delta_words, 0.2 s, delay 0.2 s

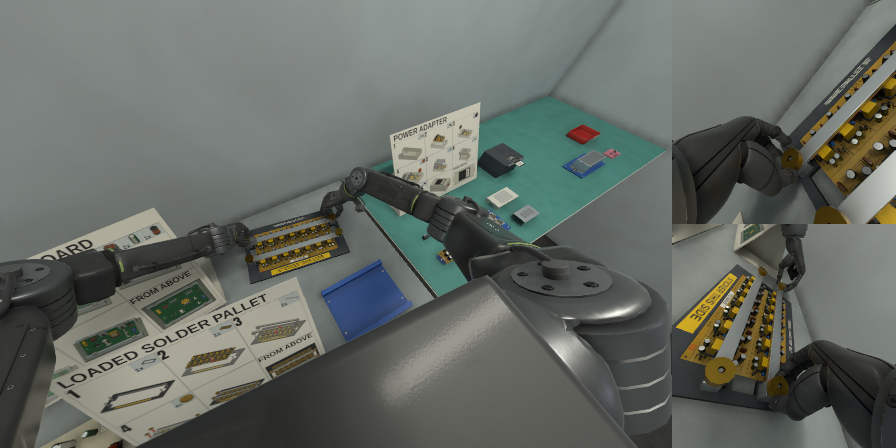R -13 654 483, 0 100 0, -100 0 6, 17, tips 11 24 104, 19 54 105, 5 51 104, -9 36 47, -18 35 43. L -306 654 374, 0 100 1, 23 1 -97, 11, tips 12 -27 103, 25 -56 105, 4 -45 102, -8 -36 47, -18 -35 42. Base. Camera 1498, 0 83 56, 100 0 0

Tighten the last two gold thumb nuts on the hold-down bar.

R left 1 tipaway 0 close 15t503530488i498482493m500491496r500500500l500500500 L right 4 away 1 cw 1 open 2t500501500i500498500m500498500r500500500l501501501 B500500500
